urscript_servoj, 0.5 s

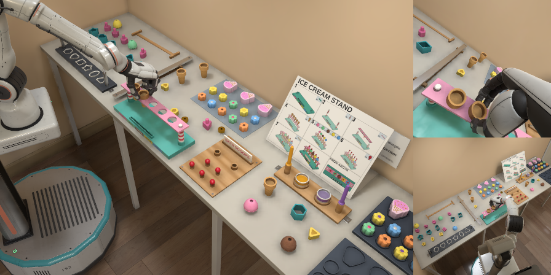R joints 27 5 122 40 39 -90, 558 -131 142, 0 3 -100, 97 26 1, 37, tips 21 35 177, 34 95 178, 9 92 178, -15 60 80, -31 59 72. Torso joints 482. Base. Camera 219 -1466 1204, 31 64 -70, 90 -43 0
servoj([0.4777, 0.0922, 2.1380, 0.6984, 0.6835, -1.5734])
rq_move(186)
set_thumb([0.021, 0.035, 0.177])
set_index([0.034, 0.095, 0.178])
set_middle([0.009, 0.092, 0.178])
set_ring([-0.015, 0.060, 0.080])
set_little([-0.031, 0.059, 0.072])
set_torso([0.482])
set_base([0.000, 0.000, 0.0000])

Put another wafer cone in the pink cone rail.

servoj([0.4777, 0.0917, 2.1379, 0.6973, 0.6842, -1.5723])
rq_move(173)
set_thumb([0.021, 0.031, 0.177])
set_index([0.034, 0.097, 0.179])
set_middle([0.009, 0.097, 0.178])
set_ring([-0.014, 0.059, 0.080])
set_little([-0.030, 0.058, 0.073])
